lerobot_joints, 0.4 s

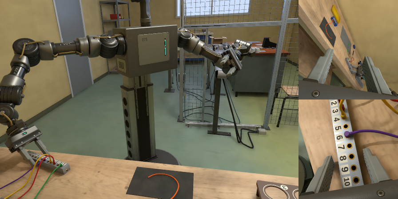R joints 51 97 -91 78 -18 38 -122, 367 -699 19, 54 34 -77, 53 -85 0, 50. L joints 46 38 -25 117 -55 -2 -46, 557 106 269, 39 -90 -19, -39 -35 85, 50. Torso joints 733. Camera 1152 -674 494, -80 48 -36, 54 84 -5
{"right_j1.pos": 50.9, "right_j2.pos": 97.3, "right_j3.pos": -91.2, "right_j4.pos": 78.1, "right_j5.pos": -17.7, "right_j6.pos": 37.9, "right_j7.pos": -121.8, "right_grip.pos": 46, "left_j1.pos": 46.2, "left_j2.pos": 38.4, "left_j3.pos": -25.2, "left_j4.pos": 116.8, "left_j5.pos": -54.7, "left_j6.pos": -1.9, "left_j7.pos": -45.6, "left_grip.pos": 46, "t1.pos": 732.9}

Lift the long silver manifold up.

{"right_j1.pos": 50.9, "right_j2.pos": 97.3, "right_j3.pos": -90.9, "right_j4.pos": 78.2, "right_j5.pos": -18.0, "right_j6.pos": 37.9, "right_j7.pos": -121.8, "right_grip.pos": 0, "left_j1.pos": 46.2, "left_j2.pos": 38.4, "left_j3.pos": -25.1, "left_j4.pos": 116.8, "left_j5.pos": -54.7, "left_j6.pos": -1.8, "left_j7.pos": -45.6, "left_grip.pos": 46, "t1.pos": 732.9}
